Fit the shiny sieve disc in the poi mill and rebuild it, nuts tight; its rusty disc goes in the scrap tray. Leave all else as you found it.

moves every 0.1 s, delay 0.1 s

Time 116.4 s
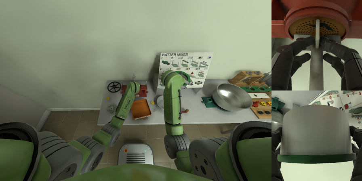C555 R573623362553564555428500569112t519435649i518563648m482569646r482430646e546625263 L494669387501574567400500501002t519511647i518492648m482481646r482520647e462641277 E500555

Ri501442494m502473506r502532506 Lt500479489i500528482m500529487r500471486
Ri501442494m502473506r502532506 Li500527483r500472487
Ri501442494m502473506r502531506 Li500526484m500526488
Ri501442494m502473506r502531506
Ri501442494m502473506r502531506 L499496499
Ri501442494m502473506r502531506 L499491499
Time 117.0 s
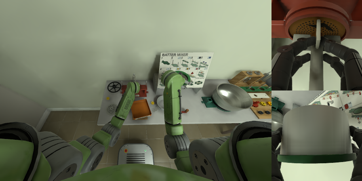C555 R573623362553564555428500569112t518435649i518563648m482570646r482430646e546625263 L494669387501574567400500501000t519509646i518493646m482483646r482518646e462641277 E500555

Ri501442494m502473506r502531506 L499485499
Ri501442494m501473506r501531506 L500481498
Ri501442494m501473506r501531506 L500474498
Ri501442494m501473506r501531506 L499465499
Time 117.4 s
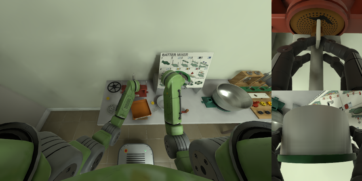C555 R573623362553564555428500569112t518435649i518563648m482570646r482430646e546625263 L494663387501574567400500501000t519509646i518493646m482483646r482518646e463640279 E500555

Ri501442494m501473506r501531506 L499458499
Ri501442494m501473506r501531506 L499455498
Ri501442494m501473506r501531506 L500453498
Ri501442494m501473506r501531506 L499453499
